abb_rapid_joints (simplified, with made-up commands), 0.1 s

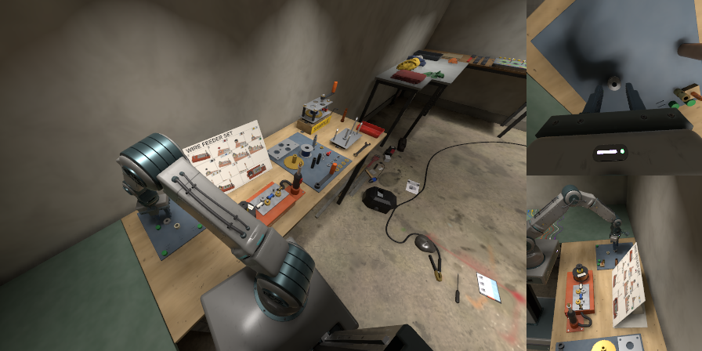R joints -29 51 -2 87 2 42 41, 577 271 58, 0 0 -100, -25 -97 0, 41. Torso joints 594. Base. Camera -9 108 765, 57 -36 -73, -54 -84 0
MoveAbsJ [-28.7,51.0,-1.5,86.5,1.9,42.5,40.8], v10, fine, tool0;
g_MoveTo 41.5;
Set_torso [594.2];
Set_base [0.0,0.0,0.0];

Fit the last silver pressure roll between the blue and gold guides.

MoveAbsJ [-28.5,53.3,-1.5,86.1,1.9,40.6,40.7], v150, fine, tool0;
